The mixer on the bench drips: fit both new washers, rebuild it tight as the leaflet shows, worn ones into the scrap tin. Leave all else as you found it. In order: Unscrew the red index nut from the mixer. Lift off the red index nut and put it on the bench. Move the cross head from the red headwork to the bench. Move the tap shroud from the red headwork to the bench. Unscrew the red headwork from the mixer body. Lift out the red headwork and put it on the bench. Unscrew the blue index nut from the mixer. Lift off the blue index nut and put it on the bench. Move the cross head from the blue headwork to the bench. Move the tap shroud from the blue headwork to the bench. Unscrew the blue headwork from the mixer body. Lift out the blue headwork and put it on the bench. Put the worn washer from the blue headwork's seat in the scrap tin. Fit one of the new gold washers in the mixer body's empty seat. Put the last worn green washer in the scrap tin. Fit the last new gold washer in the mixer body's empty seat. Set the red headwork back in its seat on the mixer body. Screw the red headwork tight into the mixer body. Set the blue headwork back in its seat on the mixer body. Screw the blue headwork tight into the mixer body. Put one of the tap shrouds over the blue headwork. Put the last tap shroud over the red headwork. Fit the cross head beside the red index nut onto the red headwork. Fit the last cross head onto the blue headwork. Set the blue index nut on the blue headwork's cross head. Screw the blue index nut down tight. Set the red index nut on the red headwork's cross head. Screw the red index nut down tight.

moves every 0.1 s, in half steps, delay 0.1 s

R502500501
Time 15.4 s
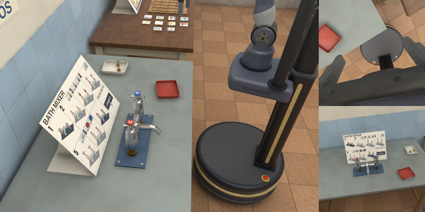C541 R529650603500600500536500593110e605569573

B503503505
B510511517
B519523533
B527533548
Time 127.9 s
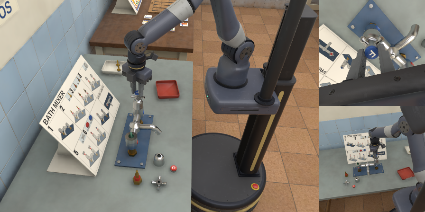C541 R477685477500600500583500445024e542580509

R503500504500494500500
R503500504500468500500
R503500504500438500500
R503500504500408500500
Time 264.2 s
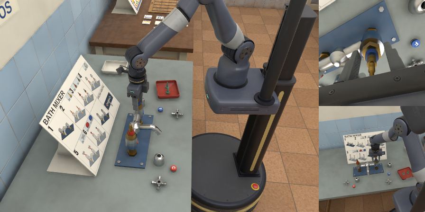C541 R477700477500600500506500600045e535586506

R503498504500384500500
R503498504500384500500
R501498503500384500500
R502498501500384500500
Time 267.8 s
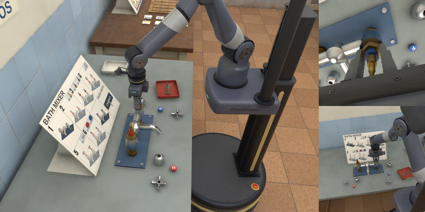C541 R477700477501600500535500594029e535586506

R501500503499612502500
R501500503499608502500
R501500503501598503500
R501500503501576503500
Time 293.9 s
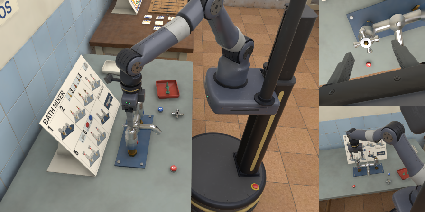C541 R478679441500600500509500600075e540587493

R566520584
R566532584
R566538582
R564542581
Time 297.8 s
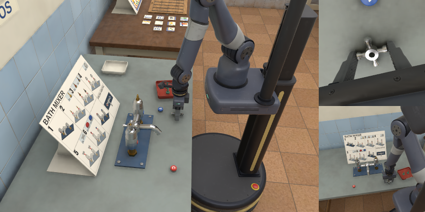C541 R522728495500600500509500600057e536586502

R500498500500500500490
R500498500
hold
hold
hold
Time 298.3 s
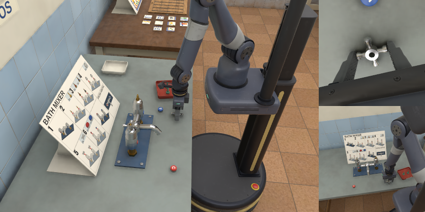C541 R522728495500600500509500600057e536586502

hold
R499474502
R497448501
R488422496
R477404492
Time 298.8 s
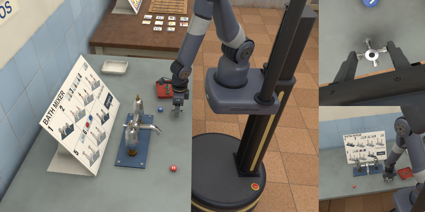C541 R521721494500600500509500600057e540582505

R462394487
R453398482
R442404477
R433410474
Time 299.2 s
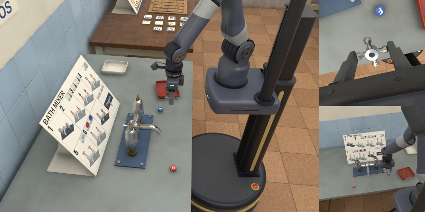C541 R510697490500600500509500600057e557572516

R424416472
R421424470
R414434466
R410448464
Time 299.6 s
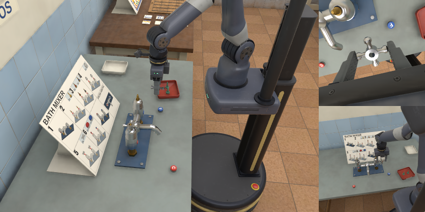C541 R493680483501600500509500600057e554573515

R417476468
R430504475
R456526484
R482534495
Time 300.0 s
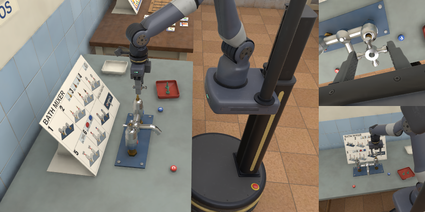C541 R478679478501600500509500600057e546578511

R497522501
hold
hold
hold
hold
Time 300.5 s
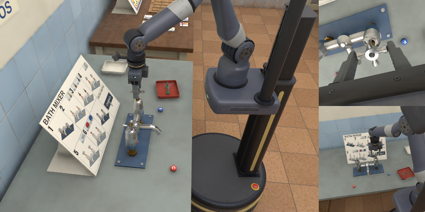C541 R477683477500600500509500600057e542580510

hold
R504498502
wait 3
R501504503
R501510503
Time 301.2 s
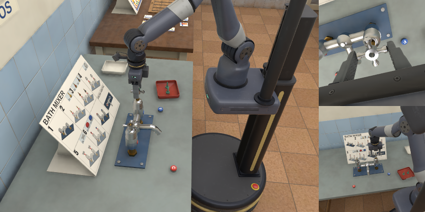C541 R477683477500600500509500600057e542580510

R501516503
R502518501
R502518501
R501518503
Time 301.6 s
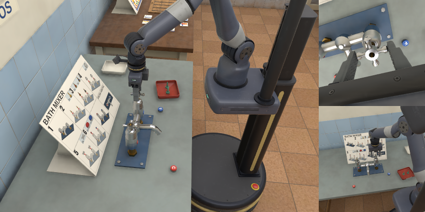C541 R477687477501600500509500600057e541581509

R501514503
R501512503
R502506501
hold
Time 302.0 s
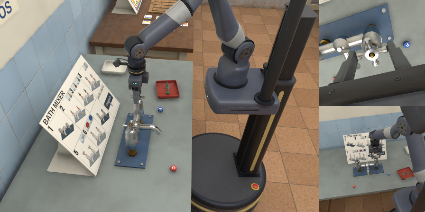C541 R477690477500600500509500600057e539582508

hold
R502502501500500500515
hold
hold
hold
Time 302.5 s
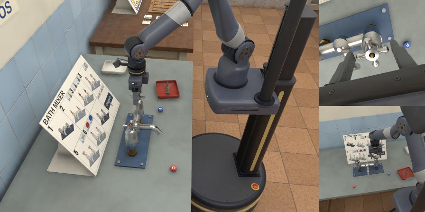C541 R477690477500600500509500600072e539582508

R503486504
R503466504
R507446508499500502466
R519434519
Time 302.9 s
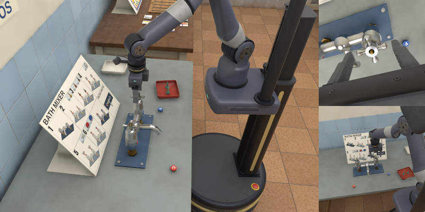C541 R478684478500600500509500600070e542580510

R539444538
R559464560
R569496570
R568530569
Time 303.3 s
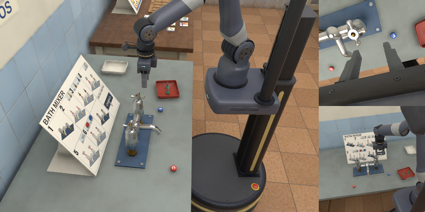C541 R489677489499600499509501600038e555572518

R559560560501500498500
R546580546
R536594535
R526600527
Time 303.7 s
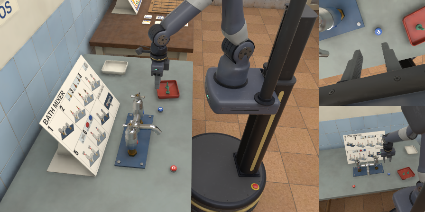C541 R500693499500600500509500600038e554573519

R518600518
R511596510
R506578505
R503556504
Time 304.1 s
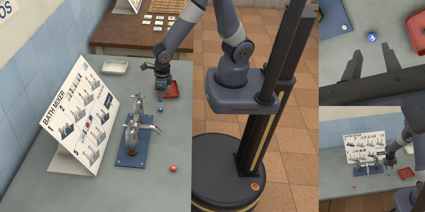C541 R502711501500600500509500600038e543578516

R503534504
hold
hold
hold
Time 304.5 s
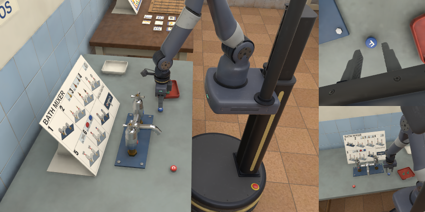C541 R502717502500600500509500600038e537582514

R500516500
R500534500
R500540500
R499536502
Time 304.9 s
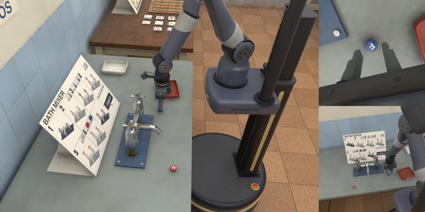C541 R502723502500600500509500600038e532586512

R501528503
R502520501
R502510501
hold
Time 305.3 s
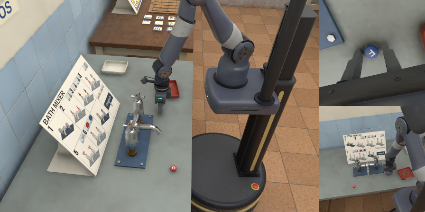C541 R502728502500600500509500600038e528589511

hold
R500498500500500500462
hold
hold
R501500503
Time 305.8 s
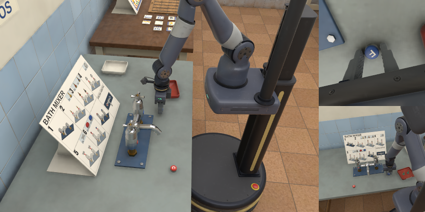C541 R502728501500600500509500600024e528589511

hold
hold
R502500501
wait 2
R502482501500484500500
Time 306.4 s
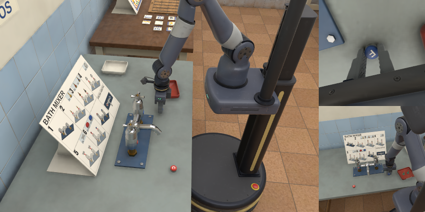C541 R502728502500600500509500600023e528589511

R502460501500464500500
R500442500500438500500
R498432499500418500500
R497424496500404500500
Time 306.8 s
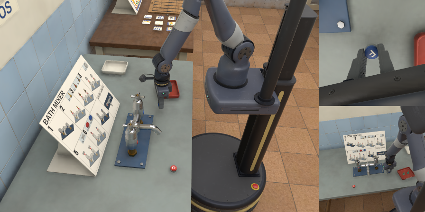C541 R502717501500600500467500594023e537582514

R494422495500398500500
R491420491500392500500
R488422489500394500500
R483422484500392500500
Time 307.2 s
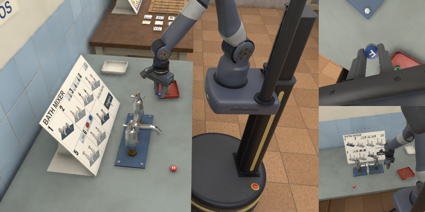C541 R500700499500600500410500543023e549575518

R479426480502394501500
R475430474502394501500
R471434469500392500500
R462440464501392498500
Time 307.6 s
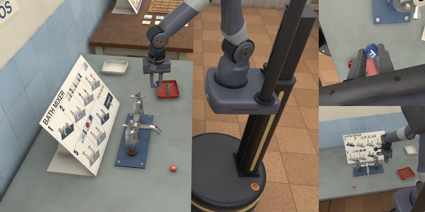C541 R494685494500600500406500466023e555572518

R458450460500394500500
R453464453500394500500
R450480449500394500500
R451502452500398500500
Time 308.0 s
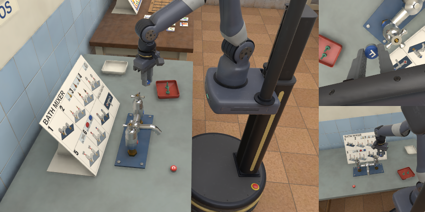C541 R484677483501600501459501409023e550575514

R460520461499412502500
R475526475499434502500
R489526490499458502500
R498516499498480499500
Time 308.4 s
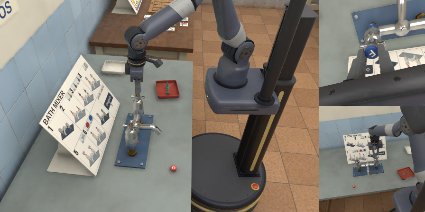C541 R478681478500600501506501400023e544579510

hold
hold
hold
R503502504
R501508503
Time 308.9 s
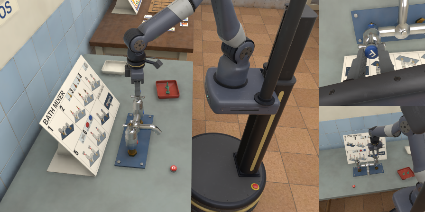C541 R477683477501600500511500401023e542580510

R501510503
R501510503
hold
hold
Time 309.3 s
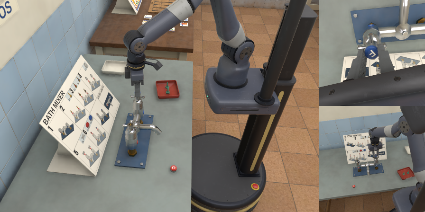C541 R477684477501600500511500401023e542580509

R504504502502530501500
R504504502502564501500
R504504502500590500500
R504504502500604500500
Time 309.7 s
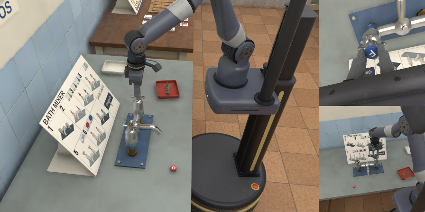C541 R477684477500600500480500402023e542580509

R504504502500612500500
R504504502500616500500
R504504502500618500500
R504504502498616499500
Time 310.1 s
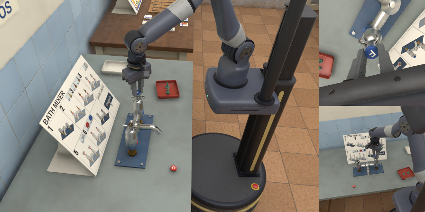C541 R477684478500600500414500448023e542580509

R504504502498616499500
R502504501500616500500
R502504501500616500500
R502504501498616499500
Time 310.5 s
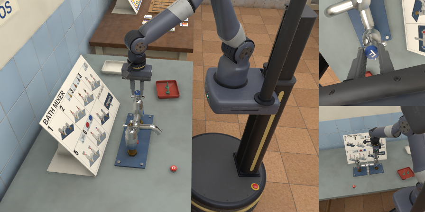C541 R477684478500600500402500521023e542580509

R502504501498614499500
R502504501500614500500
R502504501500616500500
R501504503498616499500
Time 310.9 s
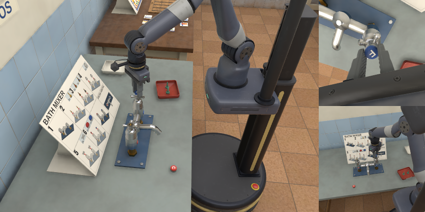C541 R477684477500600500460500592023e542580509

R501504503497618501500
R501504503500618500500
R501504503500618500500
R501504503500616500500
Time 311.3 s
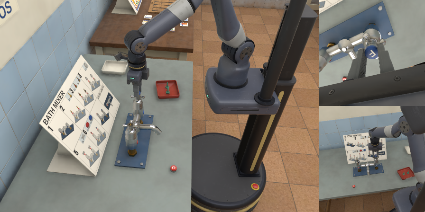C541 R477684477500600500534500594023e542580509

R501504503499614502500
R501504503499616502500
R501504503498616499500
R503504504497612501500
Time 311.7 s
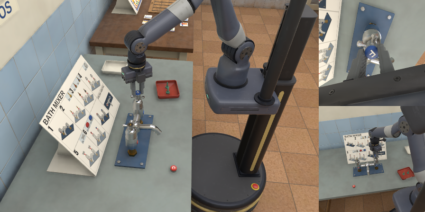C541 R477684477500600500593500537023e542580509

R503504504499598502500
R503504504500578500500
R503504504500546500500
hold
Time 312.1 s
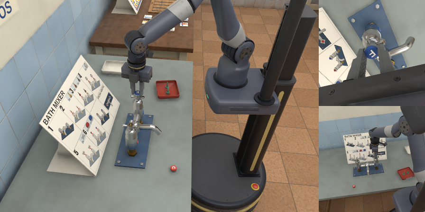C541 R477685477500600500594500467023e542580509

hold
hold
R503504504500500500513
hold
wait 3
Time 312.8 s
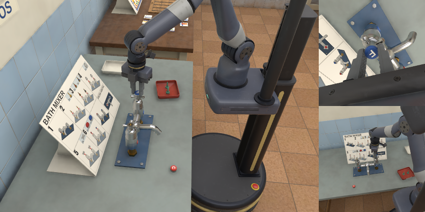C541 R477685477500600499592500460023e542580509

hold
hold
hold
R502498501502482501500
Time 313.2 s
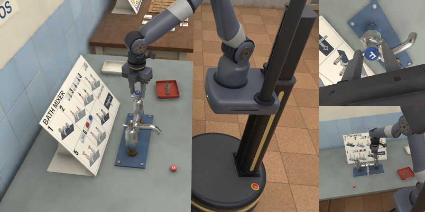C541 R478685478500600500592500460036e542580509

R502498501502448501500
R501498503500416500500
R501498503500398500500
R501498503500388500500
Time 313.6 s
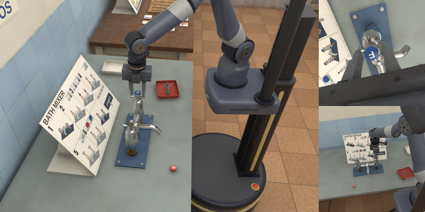C541 R477685478500600500599500514036e542580509

R502498501500382500500
R501498503500382500500
R502498501500384500500
R502500501500382500500
